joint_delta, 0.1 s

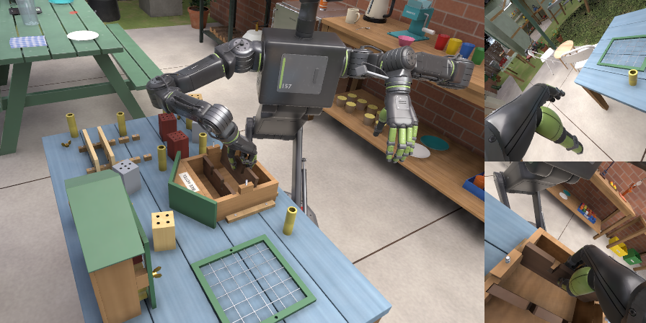R joints 66 55 -63 102 110 -92 -73, 388 -220 87, 1 -8 -100, -48 87 -7, 7, tips 15 37 124, 21 58 127, 5 59 125, -13 59 122, -19 34 60. L joints 107 45 -84 109 -106 87 -116, 501 162 267, 0 0 -100, -100 0 0, 96, tips 15 12 123, 21 -106 124, 4 -106 125, -13 -107 122, -28 -104 102. Torso joints 360. Base. Camera 1280 -285 771, -80 7 -60, 3 100 8

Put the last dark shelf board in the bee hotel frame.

R498498499504499503505493t499503500i499489496m499499500r500498499l500500500 B500500500
